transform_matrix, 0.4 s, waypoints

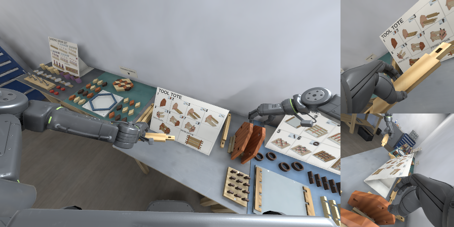R 469 -395 271, 0 1 -100, 44 90 1, 32, tips 12 17 105, 20 62 105, 5 62 105, -8 34 55, -18 33 50. L 423 131 207, 1 0 -100, -100 6 -1, 32, tips 13 -16 104, 19 -61 105, 5 -60 105, -8 -34 49, -17 -32 45. Base. Camera 131 1 740, 63 1 -78, 2 -100 0
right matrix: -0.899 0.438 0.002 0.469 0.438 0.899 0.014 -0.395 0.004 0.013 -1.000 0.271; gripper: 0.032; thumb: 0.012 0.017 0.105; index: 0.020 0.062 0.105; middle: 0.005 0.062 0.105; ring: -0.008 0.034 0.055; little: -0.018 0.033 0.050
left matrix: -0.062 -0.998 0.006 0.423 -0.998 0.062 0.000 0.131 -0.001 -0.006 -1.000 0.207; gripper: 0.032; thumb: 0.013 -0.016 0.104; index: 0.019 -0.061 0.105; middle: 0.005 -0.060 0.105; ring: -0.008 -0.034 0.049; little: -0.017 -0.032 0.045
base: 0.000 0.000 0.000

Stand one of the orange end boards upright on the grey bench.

right matrix: -0.906 0.423 0.002 0.472 0.423 0.906 -0.003 -0.394 -0.003 -0.002 -1.000 0.218; gripper: 0.033; thumb: 0.013 0.017 0.105
left matrix: -0.062 -0.998 0.006 0.422 -0.998 0.062 0.000 0.131 0.000 -0.006 -1.000 0.208; gripper: 0.017; thumb: 0.016 -0.049 0.092; index: 0.018 -0.044 0.100; middle: 0.005 -0.044 0.099
